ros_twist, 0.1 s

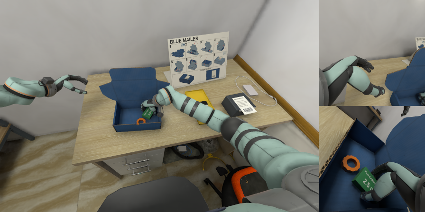R 531 -54 23, 0 0 -100, 60 80 0, 48, tips 12 9 104, 18 70 106, 4 70 105. L 594 216 211, 6 -74 -67, -100 -9 1, 55, tips 13 -6 105, 18 -73 105, 4 -73 105. Base. Head -12 47. Camera 126 -16 621, 59 -14 -80, -21 -98 2

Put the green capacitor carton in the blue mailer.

right_twist: {linear: {x: -0.009, y: 0.015, z: 0.158}, angular: {x: 0.00, y: 0.00, z: 0.00}}
right_gripper: {position: 0.052}
right_thumb: {thumb_x: 0.000, thumb_y: -0.011, thumb_z: 0.000}
right_index: {index_x: 0.000, index_y: 0.021, index_z: -0.001}
right_middle: {middle_x: 0.000, middle_y: 0.000, middle_z: 0.000}
left_twist: {linear: {x: 0.000, y: 0.000, z: 0.000}, angular: {x: 0.00, y: 0.00, z: 0.00}}
left_gripper: {position: 0.055}
left_thumb: {thumb_x: 0.000, thumb_y: 0.000, thumb_z: 0.000}
left_index: {index_x: 0.000, index_y: 0.000, index_z: 0.000}
left_middle: {middle_x: 0.000, middle_y: 0.000, middle_z: 0.000}
cmd_vel: {linear: {x: 0.000, y: 0.000}, angular: {z: 0.00}}
head: {pan: 0.00, tilt: 0.00}
